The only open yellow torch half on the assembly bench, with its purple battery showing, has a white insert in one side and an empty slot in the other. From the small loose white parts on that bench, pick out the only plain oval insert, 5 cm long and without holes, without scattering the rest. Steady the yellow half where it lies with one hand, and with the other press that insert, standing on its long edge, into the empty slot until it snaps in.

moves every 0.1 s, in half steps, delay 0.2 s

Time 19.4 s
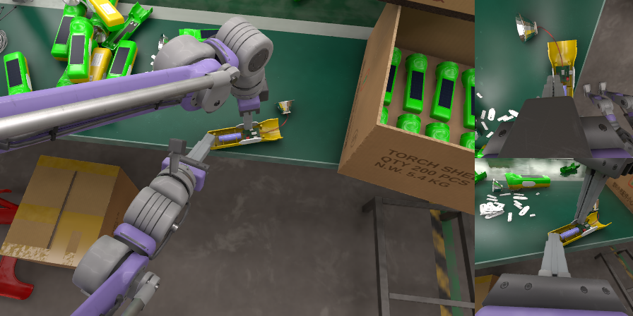C566 R491665332532549581593500463000e443569214 L511665340507600501516500401001e437559278

R500496500 L500492500
hold
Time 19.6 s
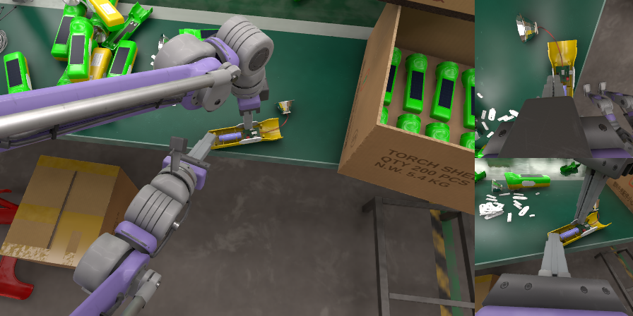C566 R491664332532550581593500463000e443569214 L511665340507600501516499401001e437559278

R500500500
hold
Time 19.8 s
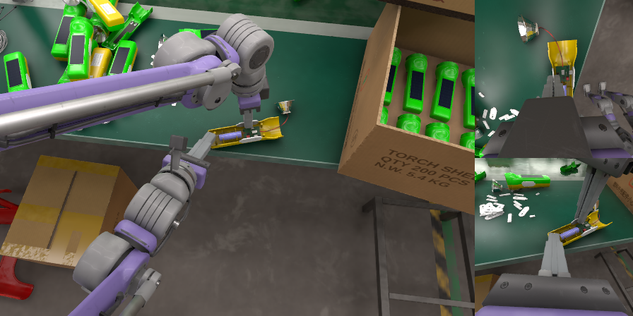C566 R491664332532550581593500463000e443568214 L511664340507600501516499401001e437559277

hold
L498504499
L498510501500500500512
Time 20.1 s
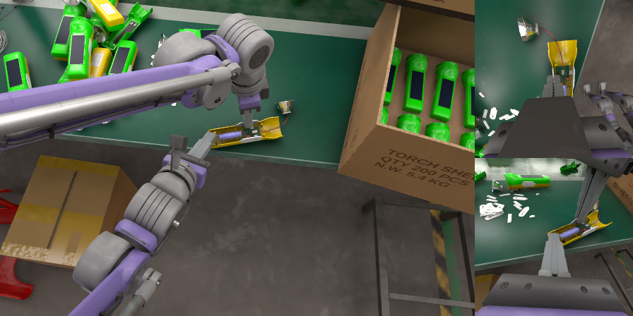C566 R491664332532550580593500463000e443568214 L511664340507600501516500401001e437559277

L500508500
L500504500
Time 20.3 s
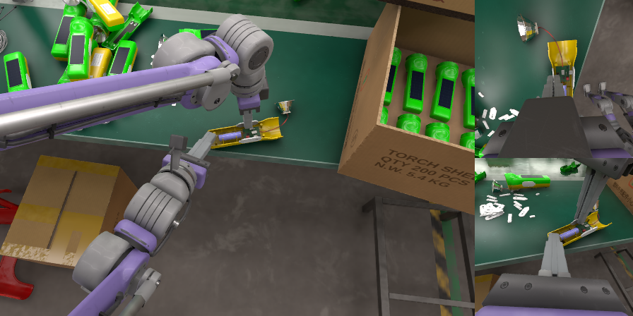C566 R491664332532550580593500463000e443568214 L511665340507600501516500401001e437559277

hold
L500498500
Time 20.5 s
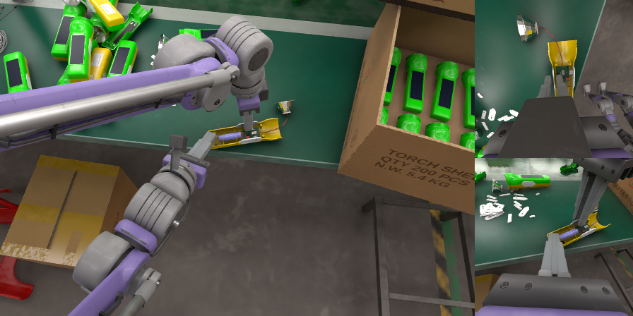C566 R491664332532550580593500463000e443568214 L511665340507600501516500401013e437559278

L500484500
R499498498 L498466501
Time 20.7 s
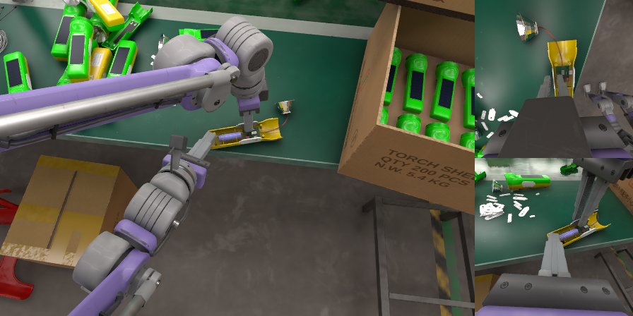C566 R491664332532550580593500463000e443568214 L511665340507600501516500401013e437559278

R499484496 L496446499
R495470489500500500540 L496432499500500500537
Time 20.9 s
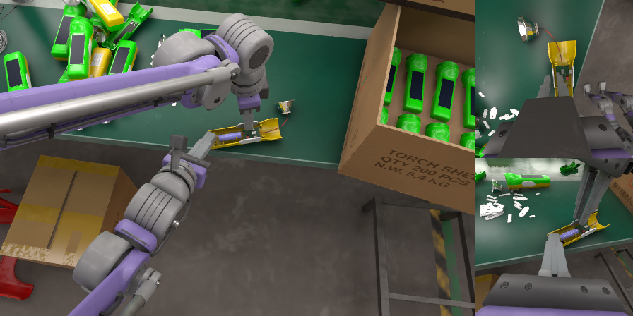C566 R491664332532550580593500463000e443568214 L511663340507600501516499401013e437559277

R488466470500500500540 L493426498
R480468451500500500540 L493430498
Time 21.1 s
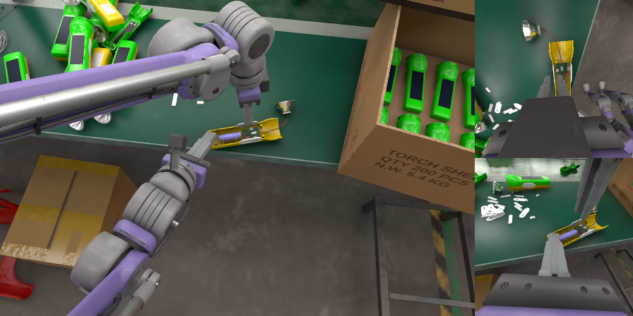C566 R491661332532550580593500463000e443567213 L511656340507600501516499401013e435556276

R478470442500500500540 L496442499
R478472442500500500540 L498456501
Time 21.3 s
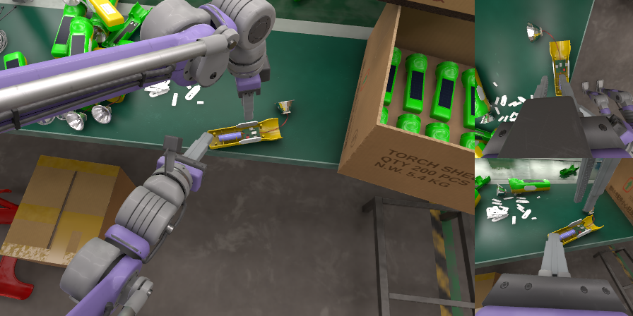C566 R489658328532550580593500463000e442563210 L510648340507600501516499401032e433553274

R480476451500500500540 L498476501
R486482464500500500535
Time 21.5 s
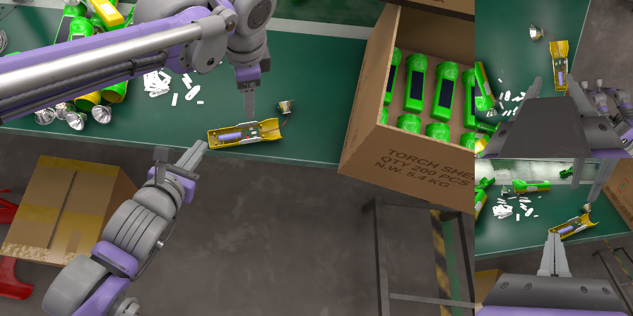C566 R487654321532550580593500463007e440558206 L510642340507600501516500401050e431551273

R493492481
hold
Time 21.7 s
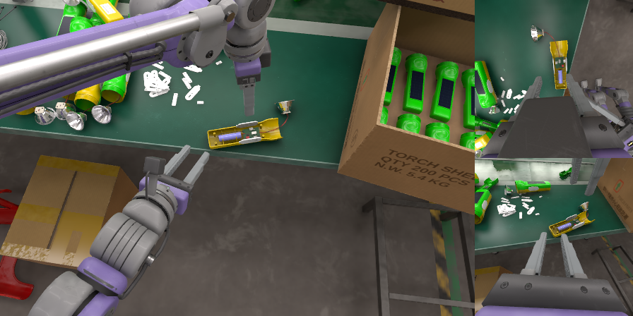C566 R485652316532550581593500463036e439553202 L509640340507600501516499401050e430550272

hold
hold
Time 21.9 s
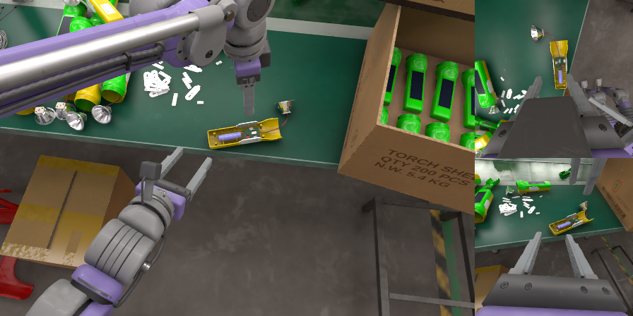C566 R484651314532550581593500463050e438552201 L509640340507600501516499401050e430550272

hold
hold
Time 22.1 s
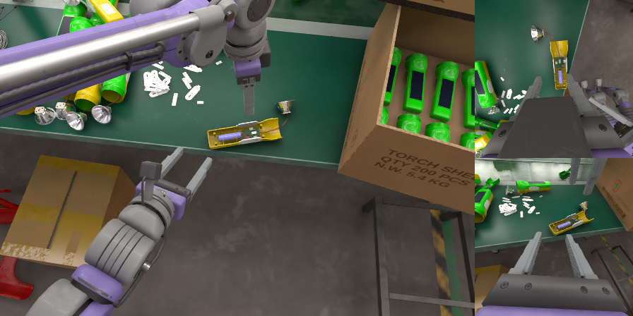C566 R484651315532550580593500463050e438552201 L510640340507600501516499401050e430550272

hold
hold
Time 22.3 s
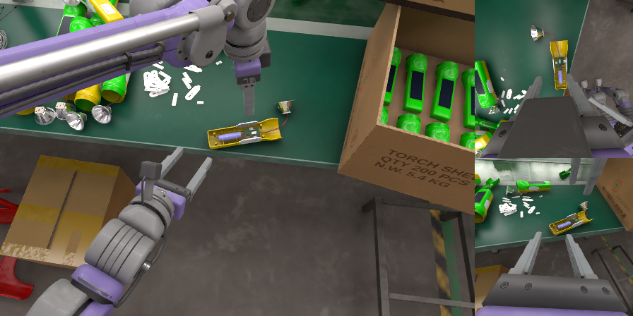C566 R484651315532550580593500463050e438552201 L509640340507600501516500401050e430550272

hold
hold
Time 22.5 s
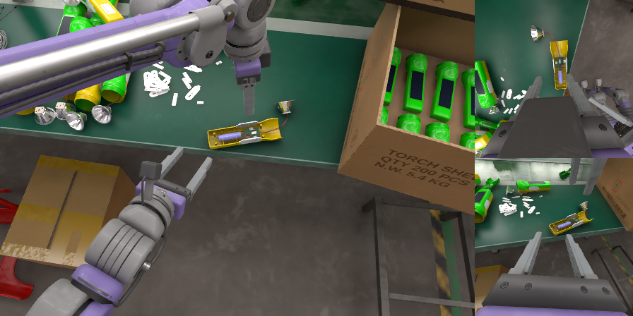C566 R484651315532550580593500463050e438552201 L510640340507600501516500401050e430550272

hold
hold
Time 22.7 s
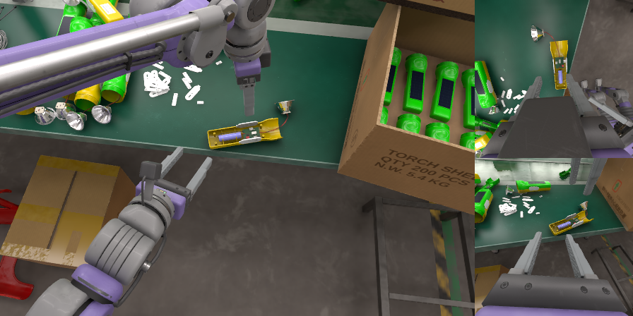C566 R484651315532550580593500463050e438552201 L510640340507600501516500401050e430550272

done
